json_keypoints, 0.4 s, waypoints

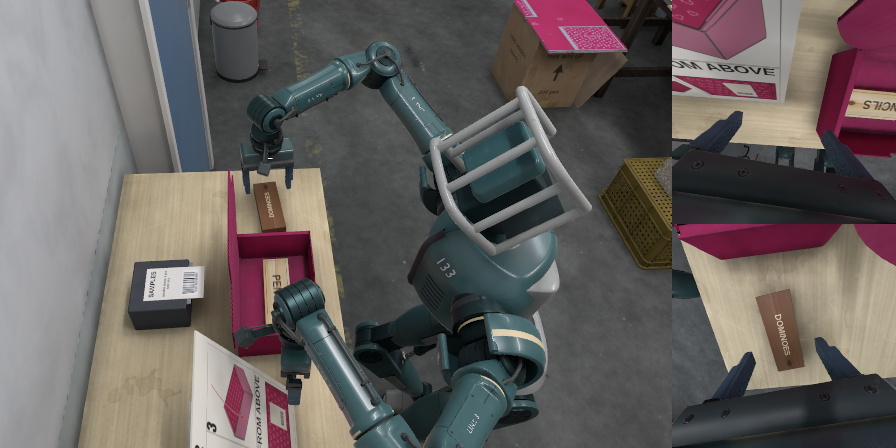R 481 -224 91, 0 0 -100, 97 26 0, 83. L 386 229 111, 0 0 -100, 0 -100 0, 110. Base. Camera 376 657 1014, -5 -64 -76, -100 -2 7
{"right": {"points": [481.1, -223.9, 210.9, 431.6, -236.8, 90.8, 531.2, -210.3, 91.0]}, "left": {"points": [386.4, 229.2, 231.2, 386.4, 164.1, 111.2, 386.3, 294.1, 111.1]}, "base": [0.0, 0.0, 0.000]}

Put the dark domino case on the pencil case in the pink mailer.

{"right": {"points": [481.3, -224.4, 140.2, 431.8, -236.7, 20.0, 531.3, -210.2, 20.4]}}
